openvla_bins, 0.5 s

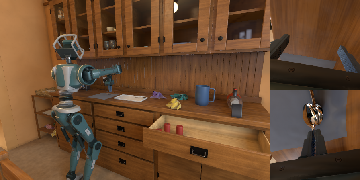R -299 10 1784, 3 98 20, 54 -18 82, 5. L -624 -64 1910, 4 98 20, 54 -19 82, 110. Base. Camera 599, -3 -98 -20

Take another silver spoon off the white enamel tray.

85 128 149 127 126 127 11 128 128 128 128 128 128 255 128 128 128
